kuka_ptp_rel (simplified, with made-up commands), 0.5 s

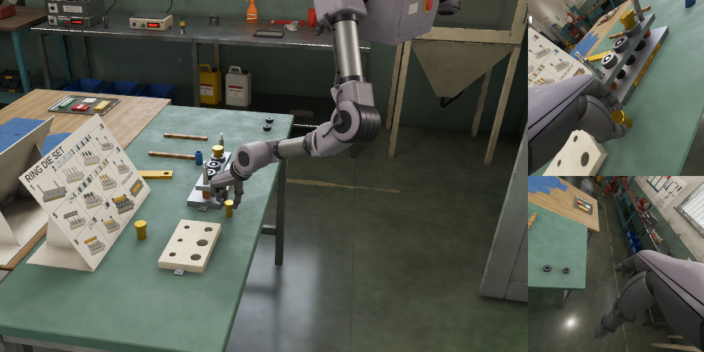R joints -13 69 127 43 -62 40, 449 -425 376, 0 0 -100, 100 0 0, 96, tips 15 -12 123, 26 105 124, 5 106 125, -16 106 122, -40 102 103. L joints -37 22 101 13 -27 10, 248 390 50, 0 0 -100, -100 0 0, 25, tips 15 -25 124, 22 -65 125, 5 -65 126, -11 -40 66, -27 -38 59. Torso joints 673. Base. Camera -664 1349 869, 55 -68 -48, -77 -64 2

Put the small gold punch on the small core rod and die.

R: PTP_REL {A1 0.22, A2 -0.33, A3 -0.01, A4 -0.02, A5 -0.27, A6 -0.24}
L: PTP_REL {A1 -2.70, A2 2.97, A3 6.08, A4 -2.09, A5 -3.14, A6 5.32}
L: GRIP(7.8)
L: SET_thumb({thumb_x 1.8, thumb_y -17.1, thumb_z -5.8})
L: SET_index({index_x -1.2, index_y 6.2, index_z -2.5})
L: SET_middle({middle_x 0.0, middle_y 12.6, middle_z -3.7})
L: SET_ring({ring_x 0.1, ring_y 0.0, ring_z -3.1})
L: SET_little({little_x 0.2, little_y -0.1, little_z -3.5})
